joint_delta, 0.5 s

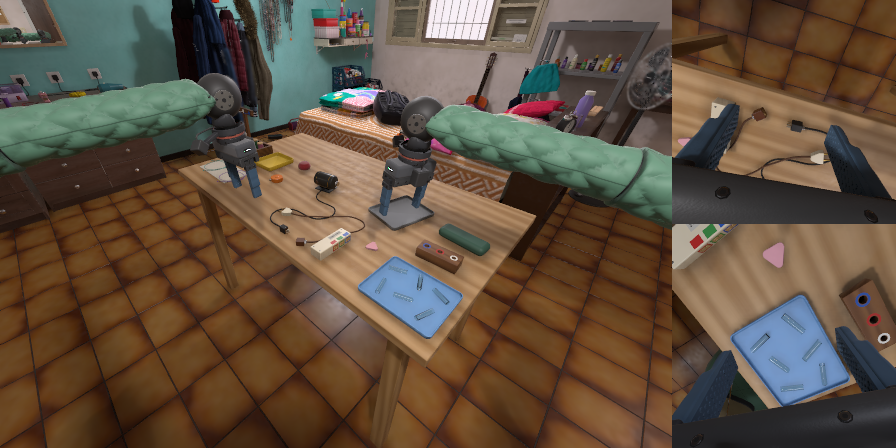R joints 90 32 -83 101 93 -93 32, 765 -23 194, -1 9 -100, 61 -79 -7, 89. L joints 102 63 -94 110 100 -90 15, 724 356 229, 2 -8 -100, 52 85 -6, 78. Torso joints 551. Camera 149 19 566, 80 15 -58, 19 -98 0

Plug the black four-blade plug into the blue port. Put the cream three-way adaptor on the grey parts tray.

R470436509454506527178492 L459467498427510545181487
